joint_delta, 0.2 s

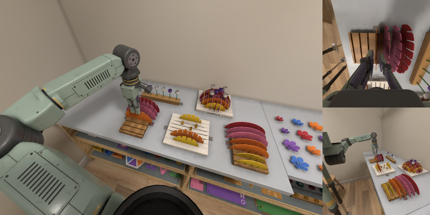R joints -67 102 77 109 75 98 67, 671 89 92, 0 0 -100, 94 -35 0, 14. Torso joints 561. Base. Camera 238 -5 514, 72 -4 -70, -6 -100 0

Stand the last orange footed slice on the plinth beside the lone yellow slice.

R498492510507511491498500 B500500500
